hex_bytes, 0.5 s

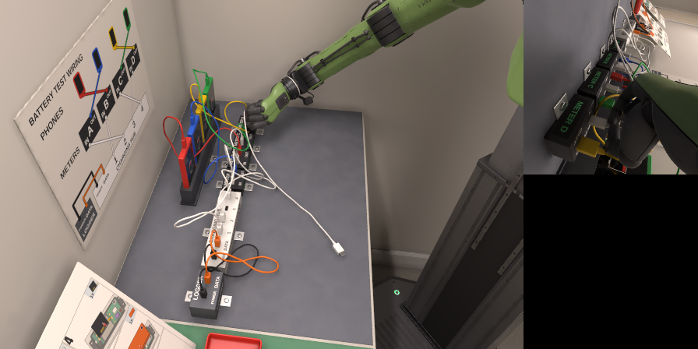R -51 764 936, -90 41 14, -15 -1 -99, 0, tips 14 39 105, 20 54 109, 6 45 63, -10 43 56. Base. Camera 824, 0 73 69, 100 0 0

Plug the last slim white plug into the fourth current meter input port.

7D980B7B07828167DAF757EB7388557DA8FA8448017F58948007D38777FE8007FD
